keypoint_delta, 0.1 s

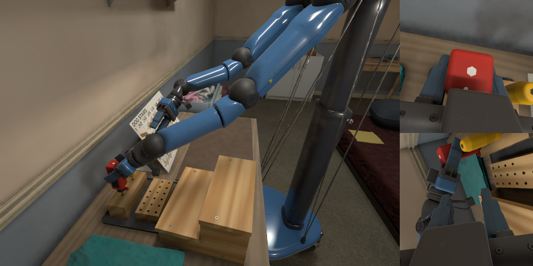R -173 406 700, -42 51 -75, 25 86 44, 40. L -307 497 541, -76 64 14, 18 0 98, 46. Base. Camera 681, 0 52 85, 100 0 0

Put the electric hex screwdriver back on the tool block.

R500500500 L500500500506499533493499466 B500500500
